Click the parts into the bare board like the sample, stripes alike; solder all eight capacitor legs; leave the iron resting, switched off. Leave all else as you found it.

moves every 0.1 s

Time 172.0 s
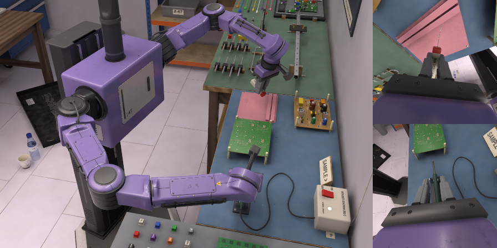C537 R545715470519561577597500476027e451682429 L573715592486597520417500444017e530660647

hold
R500503500
hold
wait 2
R500504500
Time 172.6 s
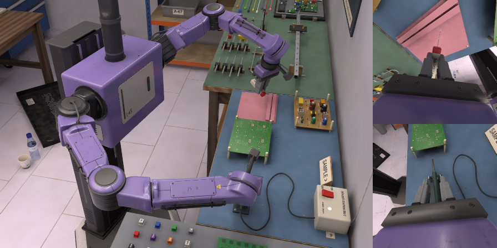C537 R545717470519562577597500476027e451682429 L573715592486597520417500444017e530660647

R499508500
R499515500
R498520499
R498521499
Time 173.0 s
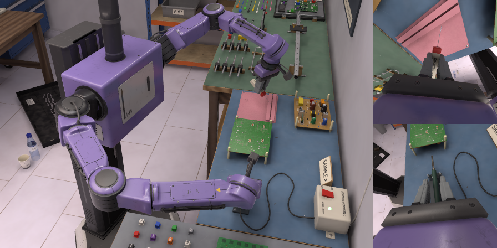C537 R545721470519562577597500476027e450684429 L573715592486597520417500444017e530660647

R499518499
R500513500
R500509500
hold
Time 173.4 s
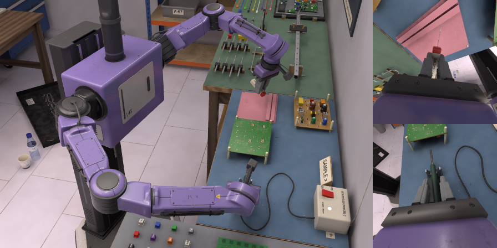C537 R545727469519562577597500476027e450686429 L573715592486597520417500444017e530660647

hold
hold
R500500500500500500472
hold
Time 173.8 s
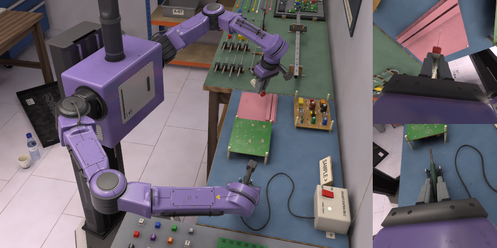C537 R544727469519562577597500476014e450687429 L573715592486597520417500444017e530660647

hold
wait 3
R500496500
R500492501
R499484502499501501500
